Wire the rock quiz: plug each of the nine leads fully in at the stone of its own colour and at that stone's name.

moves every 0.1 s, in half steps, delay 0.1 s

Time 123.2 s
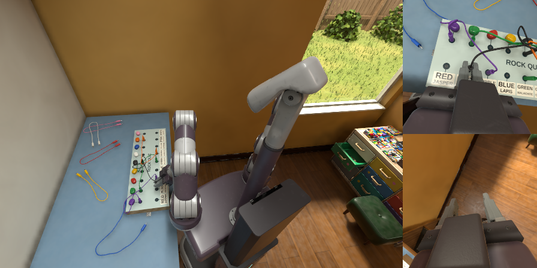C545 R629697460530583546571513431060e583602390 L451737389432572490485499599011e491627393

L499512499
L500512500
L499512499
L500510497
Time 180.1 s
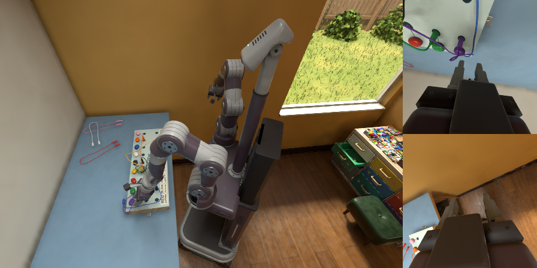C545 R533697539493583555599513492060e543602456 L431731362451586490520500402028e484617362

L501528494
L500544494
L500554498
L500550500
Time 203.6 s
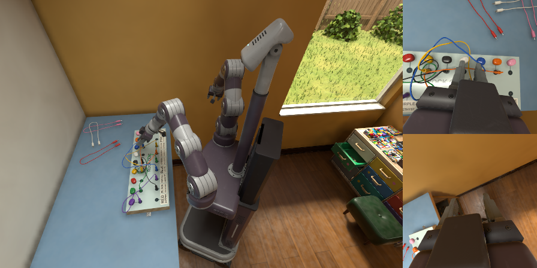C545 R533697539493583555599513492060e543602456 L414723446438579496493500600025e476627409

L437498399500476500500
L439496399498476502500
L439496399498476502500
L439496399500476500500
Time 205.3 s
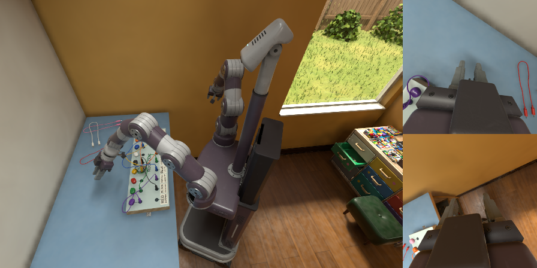C545 R533697539493583555599513492060e543602456 L378721389447578468448500585025e454628385

L544484448500484500500
L564478424500476500500
L575476410500472500500
L580474403500470500500
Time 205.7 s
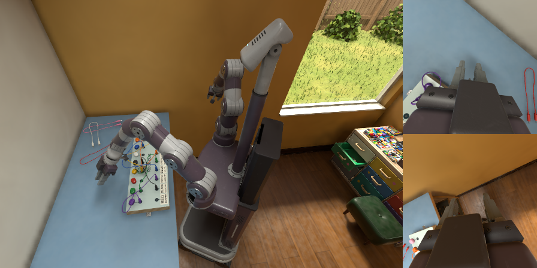C545 R533697539493583555599513492060e543602456 L389717375452578460436499577025e459620380

L582472401500470500500
L584472401498468500500
L584472401498468498500
L582474401500468498500
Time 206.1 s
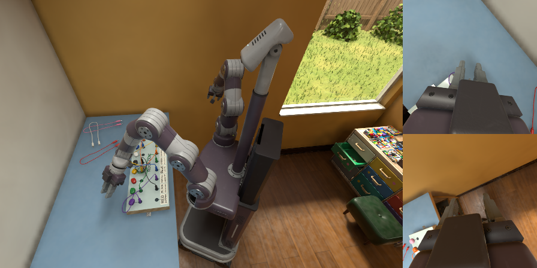C545 R533697539493583555599513492060e543602456 L406711355461578451421499561025e468611371

L582474401500468498500
L582474401500468500500
L582472403498468500500
L582472403498468498500
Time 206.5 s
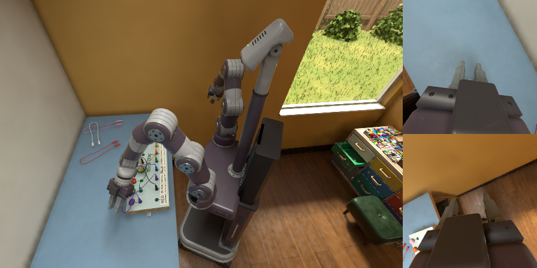C545 R533697539493583555599513492060e543602456 L423706335472578444410498543025e478604362

L582472403500468498500
L582474401500468500500
L580474403498470500500
L580472403498470498500
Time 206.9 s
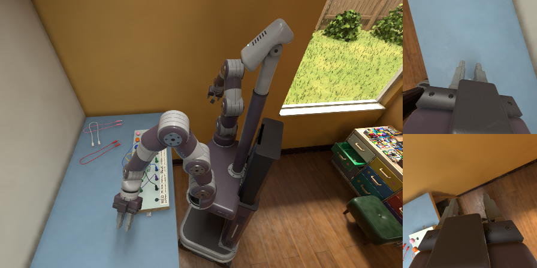C545 R533697539493583555599513492060e543602456 L437701317483578440403498525025e486601356

L580472403498468498500
L580472403498468498500
Re500498500 L580472405498470500500e543500488
L579472409500470500500
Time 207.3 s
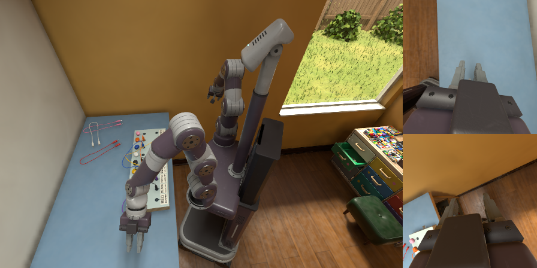C545 R533697539493583555599513492060e543602456 L456695295498578438400499501025e498598350

L573474414498472500500
L557478431498478498500
L540486451498484498500
L520490474
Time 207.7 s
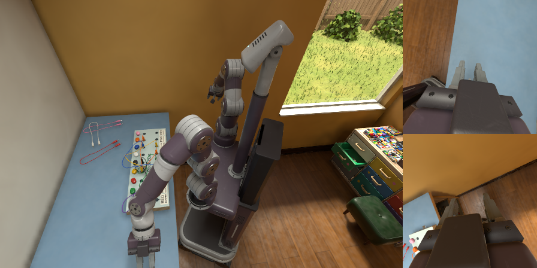C545 R533697539493583555599513492060e543602456 L468691280508579439401499485025e501598348

hold
hold
hold
hold
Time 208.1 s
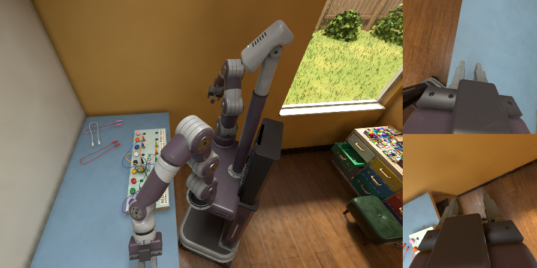C545 R533697539493583555599513492060e543602456 L469691279509578438401499484025e501598348

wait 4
B500499501
L500500500 B499498505
B498495511
B497492516
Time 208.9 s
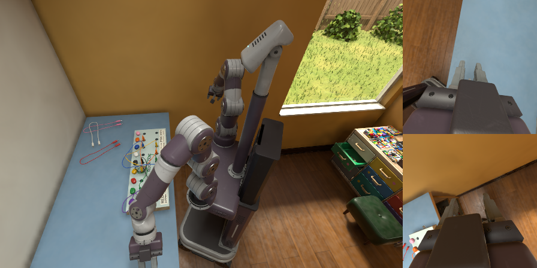C545 R532697539493583555599513493060e543602457 L470691279510578438401499483025e502598348

B496489522
B495486527
L500498502 B495483533
B494481538
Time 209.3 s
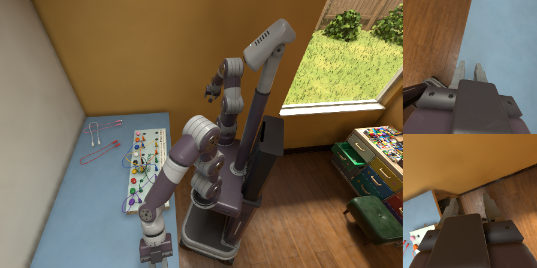C545 R526696542489583554599513500060e542602461 L482691278514578439403499476025e510598350

B493479544
B493476549
B492473553
B491471558
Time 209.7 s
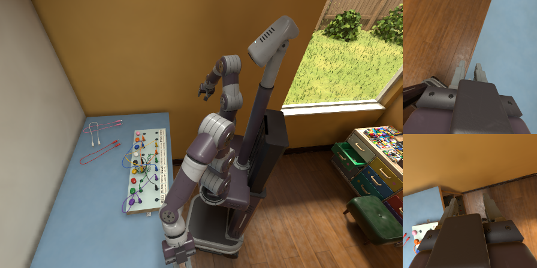C545 R512696546482583552598513513060e539602469 L504691279522578442407499464025e522598354

B491469562
B490467566
B490465569
B489463573
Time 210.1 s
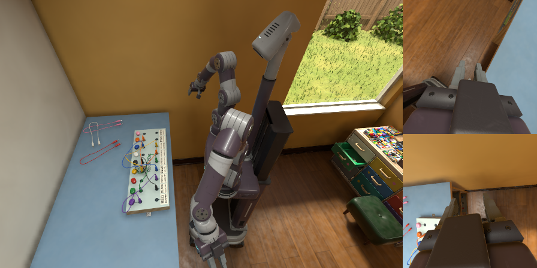C545 R493697550473583548594513531060e533602479 L534691286532578446415499447025e539598363

B489461577
B489460579
B489459581
B488458584
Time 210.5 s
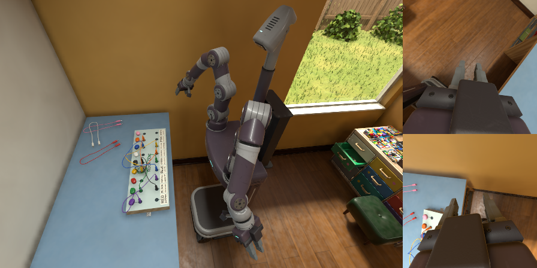C545 R472696550464583542586513548060e526602487 L564691298542578454427499432025e552598373

B488457586
B488456587
B488455588
B488455589
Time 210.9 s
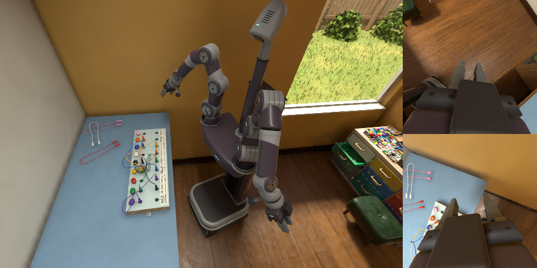C545 R444696542454583530570513571060e511602497 L601691326553578467449499414025e571598398

B488455590
B488455590
B488455589
B488456587
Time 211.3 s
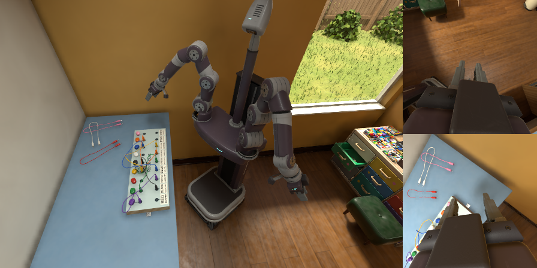C545 R422697530448583519552513585060e500602501 L625691356559578480470499405025e578598415

B488456586
B488457585
B488458584
B489459582
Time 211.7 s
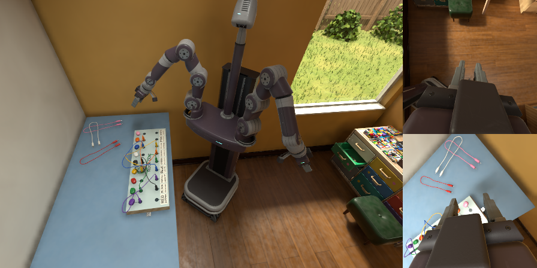C545 R400697509445583503526513596060e482602503 L644691399562578498498499400025e582598446

B489460579
B489462576
B489463573
B490465569
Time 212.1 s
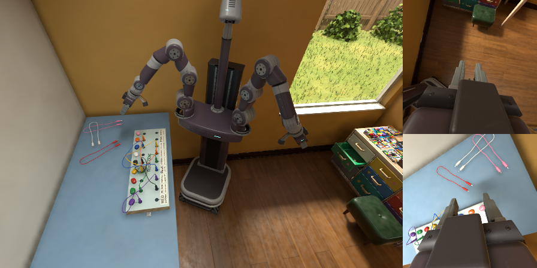C545 R389697490445583492506513599060e471602502 L650691432562578510518499402025e581598463

B491467566
B491469562
B491471557
B492474552
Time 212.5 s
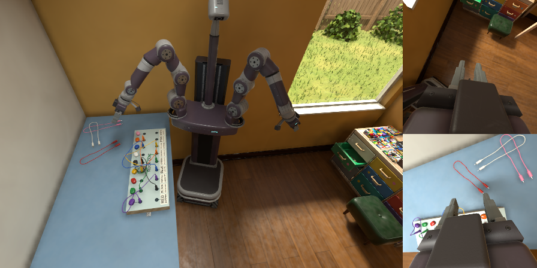C545 R381697469448583480484513598060e458602497 L648691468558578523539499408025e573598484

B493477547
B493479543
B494481538
B495484533
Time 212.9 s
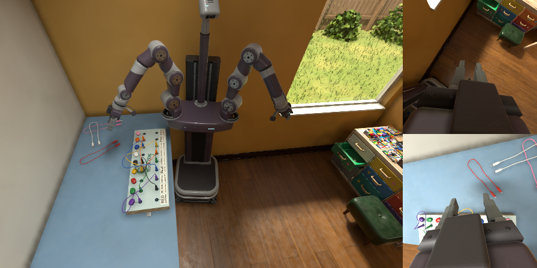C545 R379697454452583474471513595060e451602493 L644691490554578531551499414025e568598495

B496486527
B496489521
B497492515
B498495510
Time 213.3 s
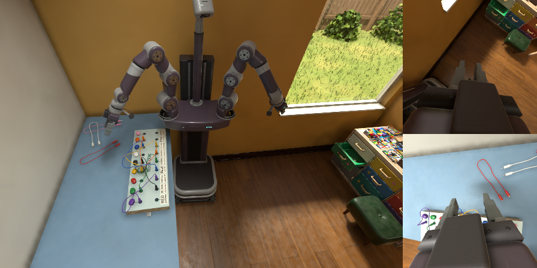C545 R378697446454583470464513592060e448602491 L640691501552578535557499418025e564598501

hold
hold
hold
E495500
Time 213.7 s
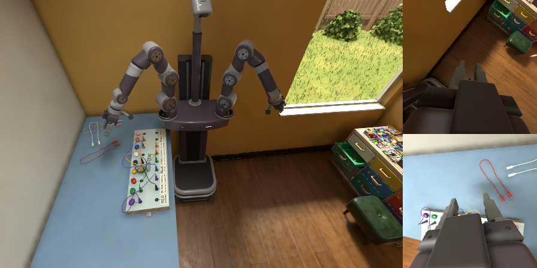C545 R378697445454583470463513592060e448602491 L639691503551578536558499419025e563598501

E477501
E449502
E417504
E386505
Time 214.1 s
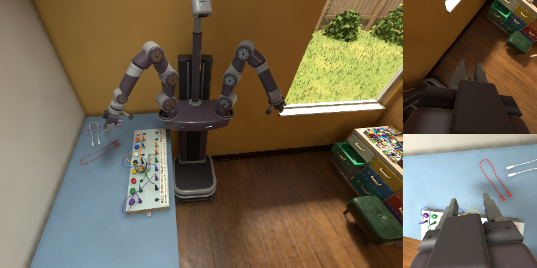C545 R378697445454583470463513592060e448602491 L639691503551578536558499419025e563598501

E362506
E345506
E339507
E342506
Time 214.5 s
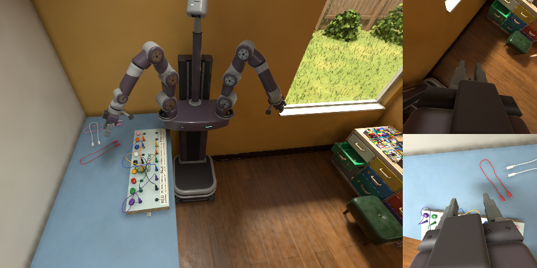C545 R378697445454583470463513592060e448602491 L639691503551578536558499419025e563598501

E355506
E377505
E406504
E441502
